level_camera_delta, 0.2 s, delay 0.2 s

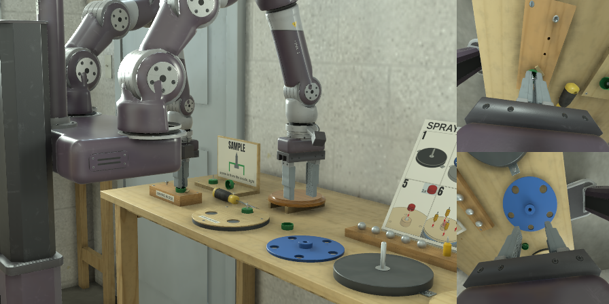R 160 319 1356, 0 100 0, -88 0 -47, 48. L -134 390 1769, 0 100 0, 80 0 60, 8. Base. Camera 447, 0 17 99, 100 -1 0

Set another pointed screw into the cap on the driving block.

R500500500 L500500500500500500538
